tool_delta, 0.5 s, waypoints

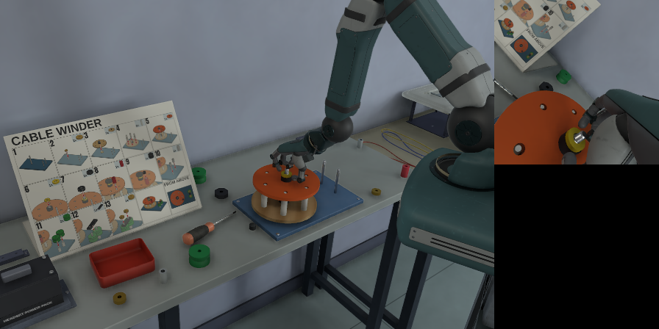R 132 676 1132, -7 100 7, -69 -10 72, 26, tips 16 18 107, 16 74 108, 7 43 73. Base. Camera 787, 2 49 87, 100 -3 0

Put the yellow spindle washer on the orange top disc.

R500502480500500500498t500501500i500499500m499501502
